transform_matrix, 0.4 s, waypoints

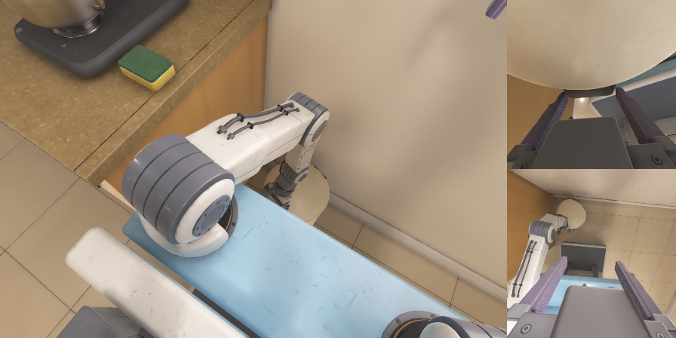R 578 -68 1170, 0 0 -100, 0 -100 0, 80. L 517 174 356, -39 14 -91, -35 -94 0, 80. Camera 213 34 1343, 38 25 -89, 54 -84 0
right matrix: 1.000 0.000 0.000 0.578 0.000 -1.000 0.000 -0.068 0.000 0.000 -1.000 1.170; gripper: 0.080
left matrix: 0.855 -0.348 -0.385 0.517 -0.318 -0.938 0.140 0.174 -0.410 0.003 -0.912 0.356; gripper: 0.080

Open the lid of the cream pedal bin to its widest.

left matrix: 0.856 -0.348 -0.383 0.509 -0.319 -0.937 0.140 0.176 -0.408 0.002 -0.913 0.338
